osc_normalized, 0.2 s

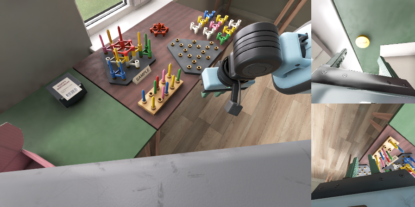R 415 -205 231, 27 -1 -96, 2 100 0, 30. L 306 812 105, -14 32 -94, -92 -38 0, 93. Base. Head -6 58. Camera 159 -7 606, 53 -6 -85, -10 -99 0

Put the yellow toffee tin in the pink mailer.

[0.000, 0.000, 0.000, 0.000, 0.000, 0.000, 0.46, 0.008, 0.071, -0.073, 0.013, 0.004, 0.007, -0.68, 0.000, 0.000, 0.000, 0.000, 0.000]
